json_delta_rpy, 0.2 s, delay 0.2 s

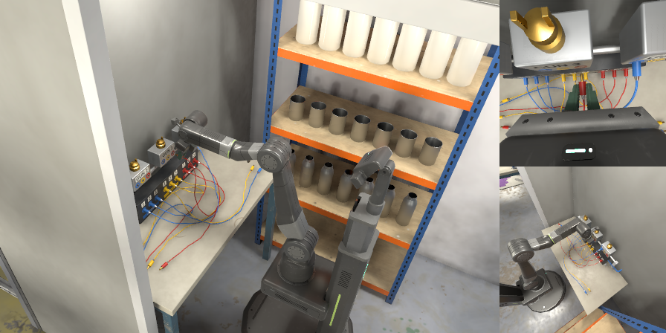R 663 -35 1021, 37 0 -93, 0 -100 -1, 12. Base. Camera -249 1150 2256, 33 -68 -66, -88 -47 4

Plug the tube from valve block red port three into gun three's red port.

{"arm": {"position": {"x": 10.1, "y": 0.2, "z": 0.0}, "rotation": {"roll": -0.1, "pitch": -0.5, "yaw": 0.0}, "grip": 0.00}}
